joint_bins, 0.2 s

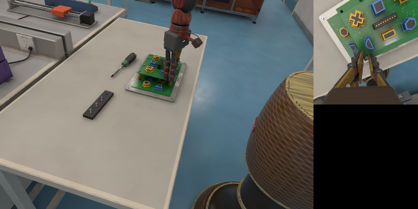R joints 4 19 36 96 0 29 10, 552 -35 72, 0 0 -100, -24 -97 0, 14. Torso joints 261. Camera 335 660 531, 27 -71 -65, -90 -43 11

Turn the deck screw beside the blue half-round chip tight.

129 121 131 137 128 123 127 25 128
